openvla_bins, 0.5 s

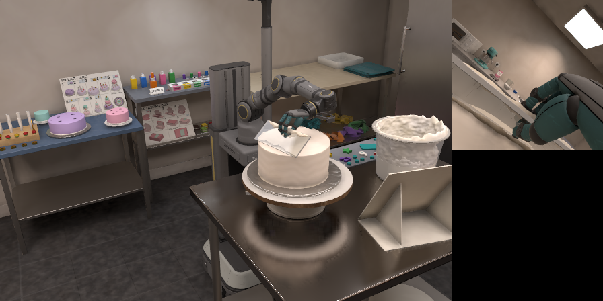R 202 -59 1506, -51 86 1, -72 -42 -56, 0, tips 8 26 105, 18 37 99, 3 41 101. Base. Camera 895, -4 -91 -42

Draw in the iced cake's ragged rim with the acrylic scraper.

150 113 139 128 128 128 0 128 128 128 128 128 128 128 128 128 128 128 128
